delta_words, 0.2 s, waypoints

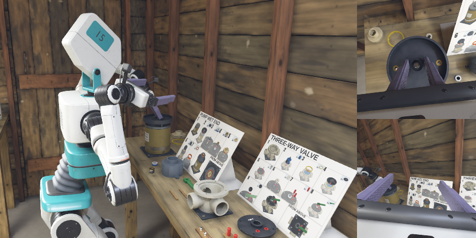R -74 193 1156, 52 7 85, 79 33 -51, 128. L -103 441 1758, 44 88 17, 38 0 -93, 42. Base. Camera 656, 1 25 97, 100 -2 0

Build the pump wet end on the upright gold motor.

R right 0 L down 5 close 10
